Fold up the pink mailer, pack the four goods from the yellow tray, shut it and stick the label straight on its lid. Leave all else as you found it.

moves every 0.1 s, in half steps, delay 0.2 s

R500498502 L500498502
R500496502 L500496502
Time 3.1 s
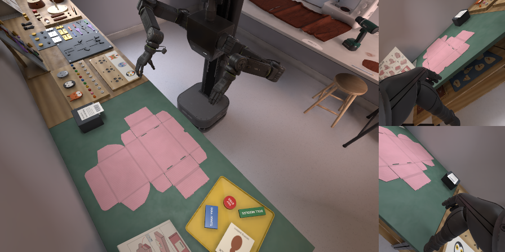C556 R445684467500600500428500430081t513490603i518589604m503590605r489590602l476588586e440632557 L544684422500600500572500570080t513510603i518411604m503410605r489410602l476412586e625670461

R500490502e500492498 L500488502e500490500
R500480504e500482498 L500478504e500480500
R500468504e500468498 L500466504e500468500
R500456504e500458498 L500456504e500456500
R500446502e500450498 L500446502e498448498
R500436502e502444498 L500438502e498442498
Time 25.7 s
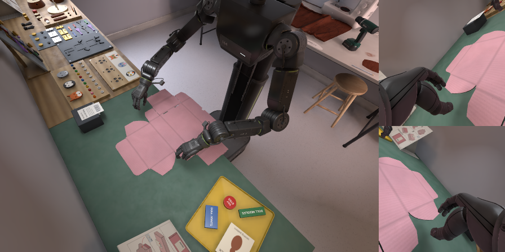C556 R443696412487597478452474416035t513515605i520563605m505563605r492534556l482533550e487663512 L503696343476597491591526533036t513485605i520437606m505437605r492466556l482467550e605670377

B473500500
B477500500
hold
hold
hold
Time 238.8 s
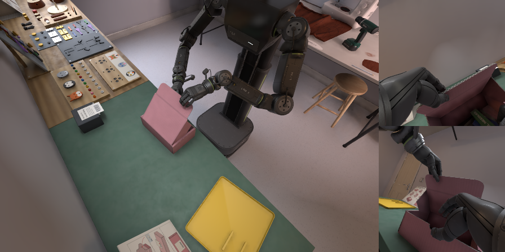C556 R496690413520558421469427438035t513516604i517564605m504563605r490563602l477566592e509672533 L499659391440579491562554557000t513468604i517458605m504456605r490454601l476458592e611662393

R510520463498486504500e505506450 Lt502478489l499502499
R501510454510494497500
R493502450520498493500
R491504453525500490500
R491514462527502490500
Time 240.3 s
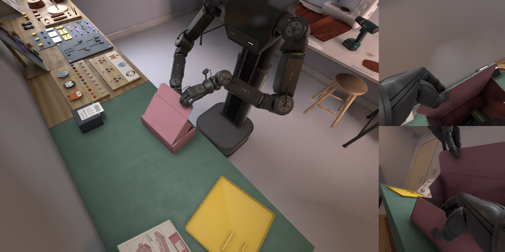C556 R498702399530570435473441424035t513516604i517564605m504563605r490563602l477566592e499666516 L499659391439579491562554557000t513468604i517458605m504457605r490454601l476459592e611662393

L504502504491496511500t502478490m500504498l501501500
L509504507479494521500e520526527
L511508511472494528500
L511512511470494532500
L511514511470496534500
L511516513468496534500
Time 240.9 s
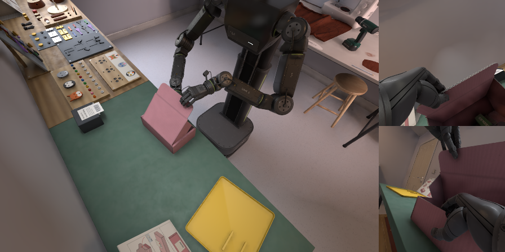C556 R498702399530570435473441424035t513516604i517564605m504563605r490563602l477566592e499666516 L500660391432570481554567552000t513468604i517457606m503457605r490454601l476458592e615667398

L513518513468498534500
L513520513466498534500l501503499e522544585
L511524511466498532500e514538581
L509528509468500530500e506526560
L507532508468500530500t501480491i500515493m500504499l502504499
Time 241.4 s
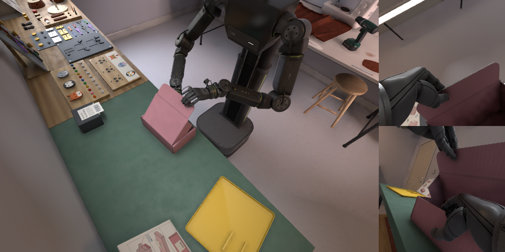C556 R498702399530570435473441424035t513516604i517564605m504563605r490563602l477566592e499666516 L501662393418545465533587535000t513467604i517457606m503457605r490454601l476457592e620676414

L502534506468502530500
R504500504500498500500 L500534504466502532500
R509498509i501498499 L498536502466502534500
R513498513500496500500i501496499 L494542496468502534500i500517493m501503498l502504498
R515498515500496500500 L489542493470502532500
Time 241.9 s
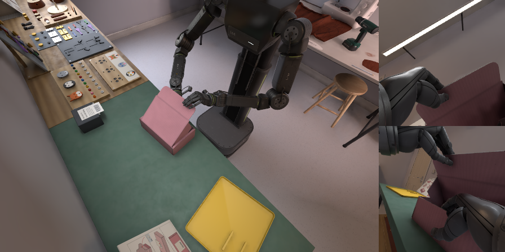C556 R498702399530570435473441424036t513516604i517566606m504563605r490563602l477566592e499666516 L502668394411518457514598513000t513466603i516456606m503457606r490454601l476458593e618675413

R517500515500494500500i502492500 L489532493480502523500
R519500517i502490500 L492518495489502513500t500481491i498515493
R521500517500494500500i502486499 L492510495i498514494m500504498
R521498519500494500500i502484499m500498500
R517498515i502483498m500498500 Lt501481492i500515493
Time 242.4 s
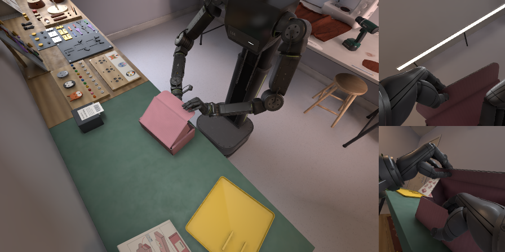C556 R500702402532570436475442423040t513516604i516572605m503565605r490563602l477566592e498666518 L502673393410495457497600496000t513466603i518457606m504456605r490454601l476457592e611674410

Ri502483498 Li502517492l504505498
Ri502484498
Ri502484497 Lt503478491i500514494
Rm500501500 Li499512495l502504499
Ri502484497 Li499511495
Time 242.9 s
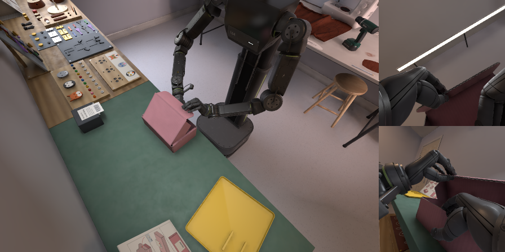C556 R501702403533570437476442422036t513516604i517566606m503563605r490563602l477566592e498665520 L501673393410495457496600496000t512468604i518458605m503456605r490454601l476458592e610674410

Li498510496r500501500
Ri501485497
Li495508496
L500506500504502496500t500489496i498504498m500503499l501502499
L508516501509504491500t500501500i501501500m500501500r500500499l500501500
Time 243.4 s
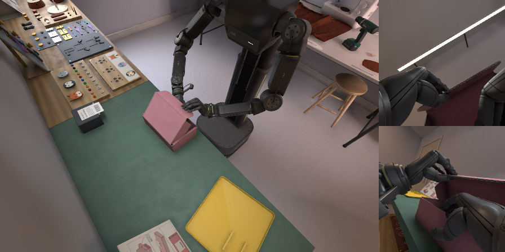C556 R501702403533570437476442423035t513516604i519562605m503564605r490563602l477566592e498665520 L501673393410494457496600496000t513468604i520458606m503455606r490454601l476458593e610674410

Ri499488497 L510524501513506487500i503500500m500500499r500499500l500499500
L508526499517504485500t500502500i501500500m500499499r500498500l501499500
L502522496519502483500t500501499i501499500m500499499r500498500
Ri500489498 L497522492519502481500t500501499i501499500m500499499r500498500l500498500
L495520492521502481500t500506499i500490499m500495499r500492500l498489499
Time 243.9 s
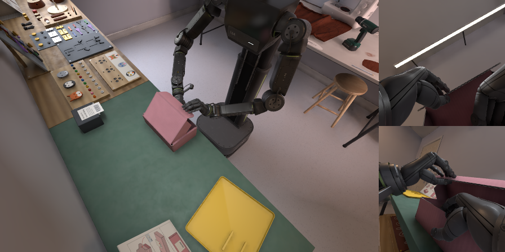C556 R502702403533570437476442423034t513516604i518562605m503564605r490563602l477566592e498665520 L502677394409503459503600502007t513472605i522455606m503450606r490451602l478455593e614674410

Ri500490498 L493518490521500481500t500511499i498482498m500490498r500490500l499480497e513506513
L491514491521500481500t500512499i497485499m500491498r500486500l499484498e511508515
L491510491519500481500t500507500i497493500m500493498r499487500l501492499
L491508491519500481500t500499500i497499500r499491500
Ri500491498 L491506491519500481500t500495501i498501500m500501500
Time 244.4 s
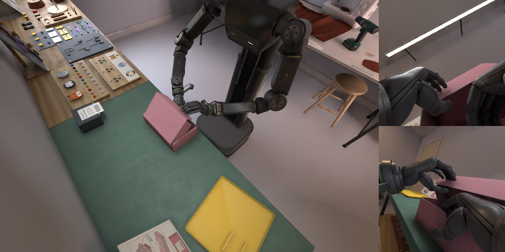C556 R502702403533570437476442422035t513516604i518562605m503564605r490563602l477566592e498665520 L501681392410521461516598515035t512486604i520439605m503436605r490436602l477437591e617675412

L491504493517502483500m500504500r499499500l500501500
L496502494m500505500r499501500
Lm500505500r499503501
Ri500492498 Lm500503501
Lr499505501
